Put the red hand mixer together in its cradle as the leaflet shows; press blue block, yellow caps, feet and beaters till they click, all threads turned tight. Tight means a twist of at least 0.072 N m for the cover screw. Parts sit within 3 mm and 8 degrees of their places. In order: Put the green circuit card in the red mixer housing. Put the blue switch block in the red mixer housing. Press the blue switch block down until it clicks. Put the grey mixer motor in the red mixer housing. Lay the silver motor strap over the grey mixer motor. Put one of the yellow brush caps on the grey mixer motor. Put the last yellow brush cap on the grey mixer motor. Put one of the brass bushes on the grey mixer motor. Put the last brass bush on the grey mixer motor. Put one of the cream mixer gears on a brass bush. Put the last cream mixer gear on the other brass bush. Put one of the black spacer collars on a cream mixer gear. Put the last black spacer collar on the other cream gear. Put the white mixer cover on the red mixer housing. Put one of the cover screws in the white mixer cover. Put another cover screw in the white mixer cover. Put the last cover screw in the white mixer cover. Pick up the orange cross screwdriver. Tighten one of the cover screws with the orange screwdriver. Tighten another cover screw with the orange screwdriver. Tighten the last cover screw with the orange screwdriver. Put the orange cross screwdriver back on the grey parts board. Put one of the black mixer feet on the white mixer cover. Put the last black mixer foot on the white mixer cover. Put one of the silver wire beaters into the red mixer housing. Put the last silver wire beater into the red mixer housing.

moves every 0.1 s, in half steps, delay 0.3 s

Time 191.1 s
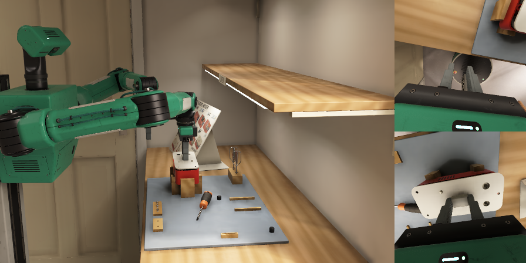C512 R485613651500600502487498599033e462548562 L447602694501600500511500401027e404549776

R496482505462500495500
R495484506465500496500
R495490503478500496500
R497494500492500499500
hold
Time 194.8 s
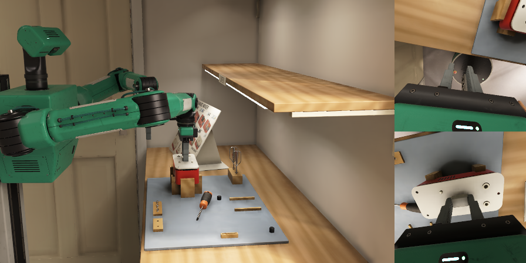C512 R485615652500600498487502599033e463550563 L447602694501600500511500401027e404549776

R499504498
hold
R499498498500500500500
hold
hold
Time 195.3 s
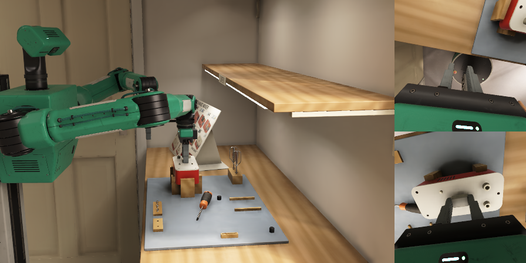C512 R485616651500600497488503599033e463550563 L447602694501600500511500401027e404549776

hold
hold
hold
R498498497501502502500
R497498495
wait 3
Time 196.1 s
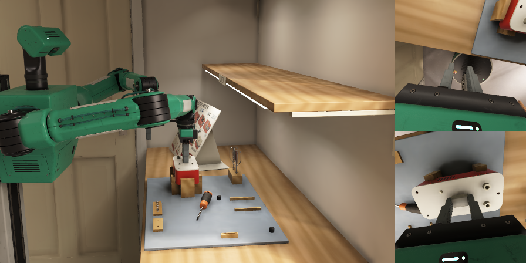C512 R485616651500600497488503599033e463550563 L447602694501600500511500401027e404549776

R499500498502500499510
R499500498502500499505
hold
hold
R496488498
R496472498
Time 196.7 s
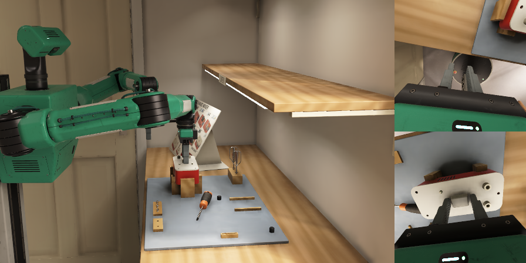C512 R485616651500600497488503599038e463550563 L447602694501600500511500401027e404549776

R493460490500504500500
R488460477500510500500
R476468456501520502478
R464476432501532502500
R456488414500540500500
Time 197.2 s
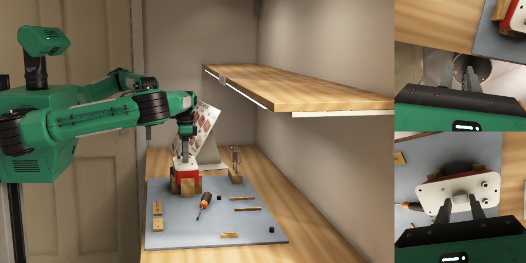C512 R484610650500600498491502600038e462547560 L447602694501600500511500401027e404549776

R451498404502544499500
R451512404502546499500e477490406
R451526407500546500500e474496413
R454540412498542501500e475508417
R459552419500538500500e477520426
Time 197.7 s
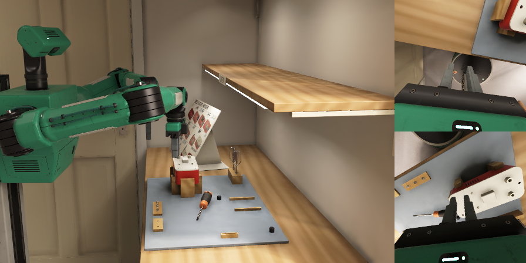C512 R473608627500600500528500596016e458542536 L447602694501600500511500401027e404549776

R464566430500534500500e481530440
R471578445501526502500e487538455
R480580465501516502500
R490570483500508500500
R494550492
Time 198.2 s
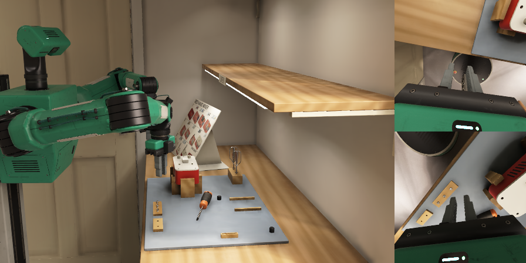C512 R463621609500600500557500582016e452548517 L447602694501600500511500401027e403549776

hold
R499502498
R499498498
hold
R499508498
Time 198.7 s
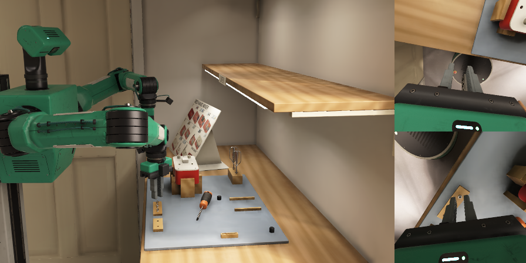C512 R461634605500600500561500579016e452554516 L447602694500600500511500401027e403549776

R498526497
R496530498
R496514498500502500500
R499500498
hold
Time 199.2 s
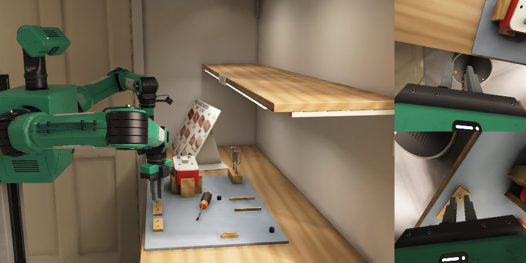C512 R461638605500600500561500579016e453557517 L447602694501600500511500401027e403549776

R499498498500500500484
hold
hold
hold
hold
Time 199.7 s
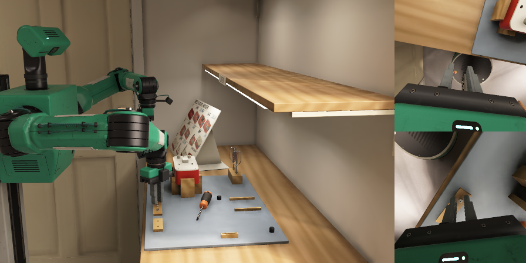C512 R461639605500600500562500579008e453557517 L447602694501600500511500401027e403549776

hold
R497488500
R498470501
R502440503
R506414508e493452505
R516404523e498446518
R527408537e506454533
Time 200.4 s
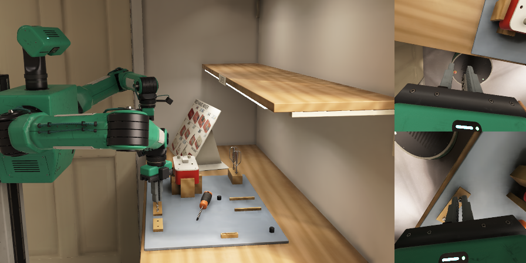C512 R461635605500600500562500579008e452553516 L447602694500600500511500401027e403549776

R541422554e516466553
R550438567e523476570
R553460570e525490573
R549480566e523500570
R535502546502498499500e517508552
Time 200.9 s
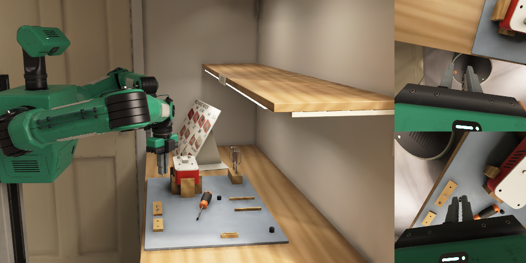C512 R469612615500600500562500579008e455542527 L447602694501600500511500401027e404549776

R523512528
R510510510502500499500
hold
hold
hold
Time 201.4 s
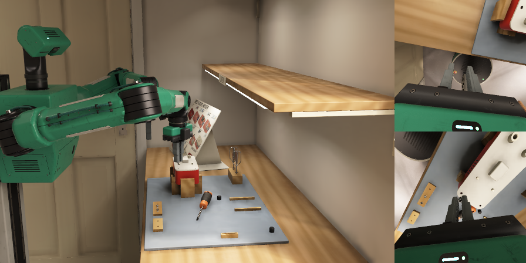C512 R480610629500600500561500579008e459543539 L447602694501600500511500401027e404549776

R494508499
R492516499
R493514497
R498508497
hold
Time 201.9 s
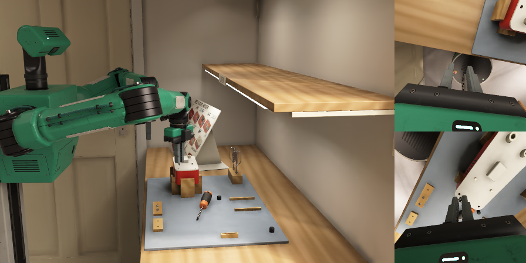C512 R479612629500600500561500579008e459544539 L447602694501600500511500401027e404549776

R498500497
hold
hold
hold
hold
R499500498
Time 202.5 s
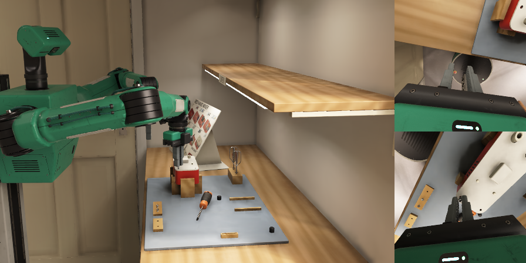C512 R479614629500600500561500579008e459544539 L447602694501600500511500401027e404549776

R499504498
R497508500
R496508498
R498508497
R499508498
R498508497
hold
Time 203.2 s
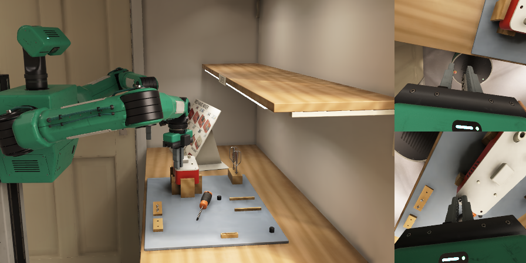C512 R479616629500600500561500579008e459545539 L447602694501600500511500401027e404549776

R499498498500500500500
R498498497
hold
hold
hold
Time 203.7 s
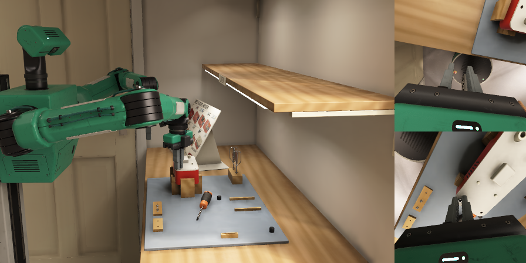C512 R479616629500600500561500579008e459546539 L447602694501600500511500401027e404549776

hold
R498498497500500500510
R498498497500500500507
hold
R497492500
R497480500
R495470489
R490466475
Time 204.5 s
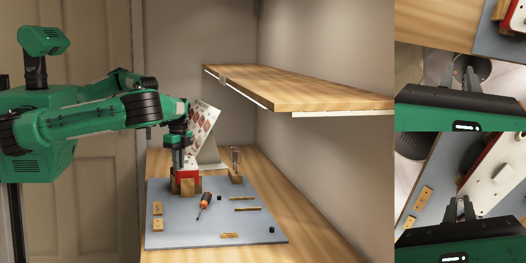C512 R479616629500600500561500579015e459546539 L447602694501600500511500401027e404549776

R482470454
R474478435
R469490419
R466502411e466498421
R465516410
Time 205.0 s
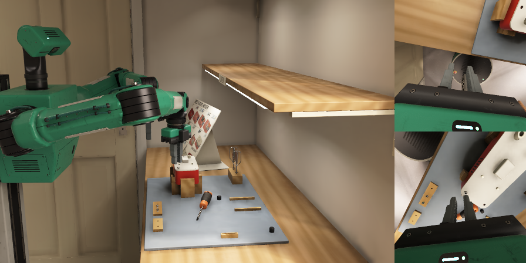C512 R476609622500600500561500579015e456542529 L447602694501600500511500401027e404549776

R466526414497500500500
R468542420
R471556428
R478566442
R484574457e485536469
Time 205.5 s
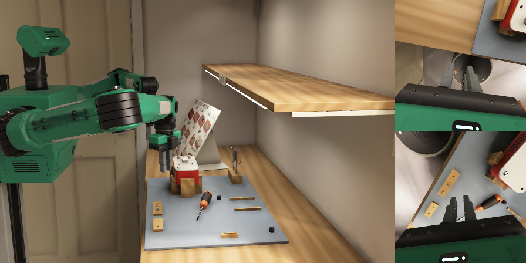C512 R467614597500600500561500579015e446545508 L447602694501600500511500401027e403549776

R489572474e496532488
R493560490
R498536497
hold
R499500498
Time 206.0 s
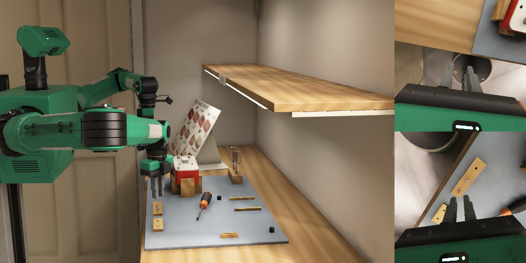C512 R463631588500600500561500579015e442554500 L447602694501600500511500401027e403549776

R497498500
hold
R497504500
R496514501
R496522501
R497522500
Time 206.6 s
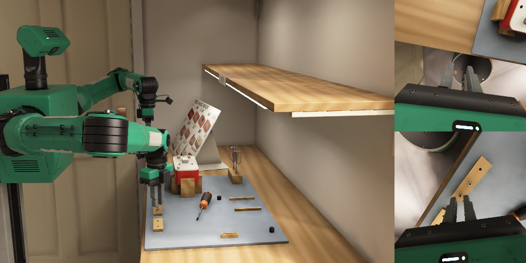C512 R463634587500600500561500579015e443556500 L447602694501600500511500401027e404549776

R497514500
hold
hold
R499498498500502500485
hold
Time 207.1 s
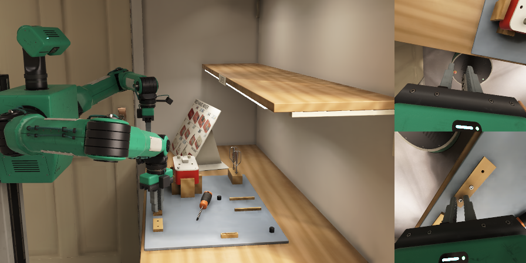C512 R462639588500600500561500579015e443558501 L447602694501600500511500401027e404549776

hold
R497500500
hold
hold
R497488500
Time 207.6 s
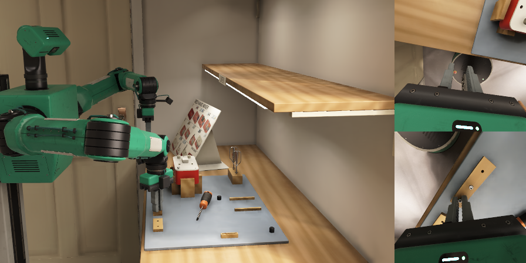C512 R463639588500600500562500579008e443558501 L447602694501600500511500401027e403549776

R498472501
R503444505
R509422513e501456512
R519416530
R531420547
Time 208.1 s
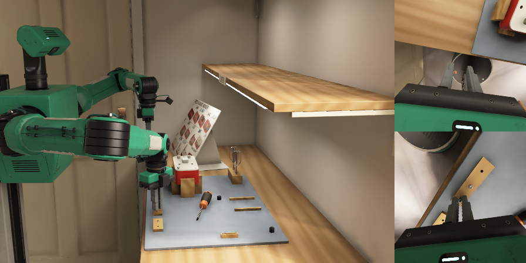C512 R463635588500600500562500579008e443555501 L447602694500600500511500401027e403549776

R542434559
R550444567
R552458573502498499500
R555468577
R557476580502500499500e537492589
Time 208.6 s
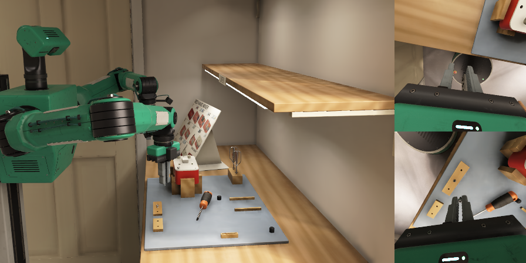C512 R471615599500600499562501578008e449545513 L447602694501600500511500401027e404549776

R557484580e532494590
R553490575
R549498566502500499500
R536508548
R523514528
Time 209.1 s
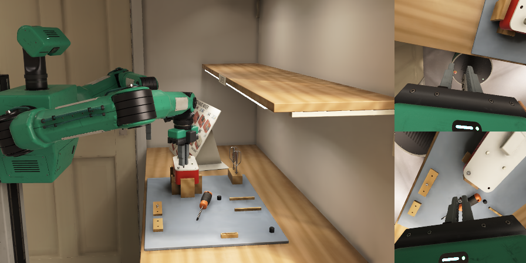C512 R487609621500600499562501579008e458543536 L447602694501600500511500401027e404549776

R508510511
hold
hold
hold
R498504497
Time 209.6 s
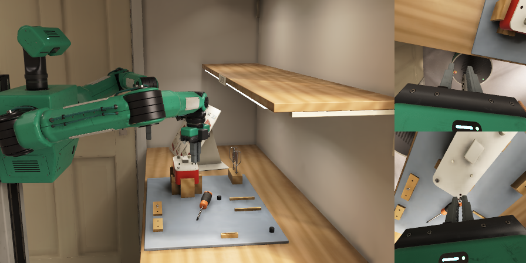C512 R494611631500600500562500579008e460546544 L447602694501600500511500401027e404549776

R498510497
R498512497
R498508497
hold
hold
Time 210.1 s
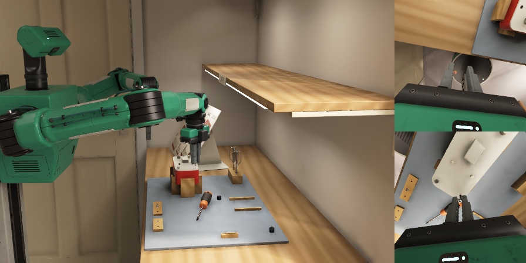C512 R494612630500600500562500579008e461547544 L447602694501600500511500401027e403549776

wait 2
R499500498
R499502498
R499504498
R496506498
R496508498
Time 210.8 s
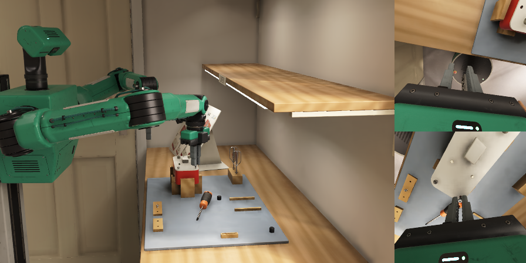C512 R494613630500600500562500579008e461547544 L447602694501600500511500401027e404549776

R499508498
R499508498
hold
R497502495
R498500497
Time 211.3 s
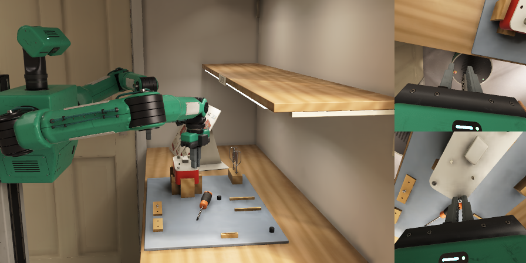C512 R495616631500600501562499579008e461549544 L447602694501600500511500401027e404549776

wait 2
R498500497500500500510 L484476512
R498498497500500500508 L469452529
R496488498 L450442548
R496476498 L440444557
R487468489 L443454555
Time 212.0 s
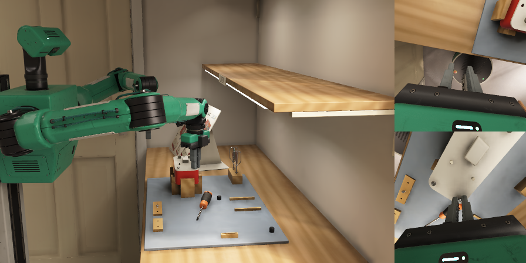C512 R495616630500600500562500579017e461549544 L445598696500600500511500401027e399550778

R478466476 L456466541
R461472456 L475480520
R445480441
R436492430e474484425 L499498498
R432504428
